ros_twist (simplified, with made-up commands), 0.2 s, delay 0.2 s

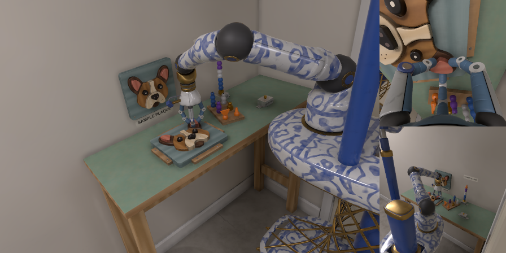R 520 183 46, 0 0 -100, 71 -70 0, 29, tips 0 -22 145, 19 11 146, -20 11 146. Base. Camera -218 816 622, 66 -54 -52, -69 -72 -12

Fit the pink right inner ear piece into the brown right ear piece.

twist: {linear: {x: 0.000, y: 0.000, z: 0.000}, angular: {x: 0.00, y: 0.00, z: 0.00}}
gripper: {position: 0.032}
thumb: {thumb_x: 0.000, thumb_y: -0.007, thumb_z: 0.003}
index: {index_x: 0.013, index_y: 0.007, index_z: 0.002}
middle: {middle_x: -0.012, middle_y: 0.006, middle_z: 0.002}
cmd_vel: {linear: {x: 0.000, y: 0.000}, angular: {z: 0.00}}
